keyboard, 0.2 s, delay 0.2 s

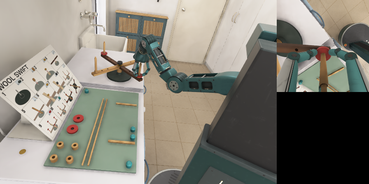R 64 505 905, 0 100 0, 32 0 -95, 37, tips 0 -27 151, 24 14 152, -23 13 152. Base. Camera 621, 7 58 81, 99 -12 0

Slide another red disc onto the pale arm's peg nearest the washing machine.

> z22
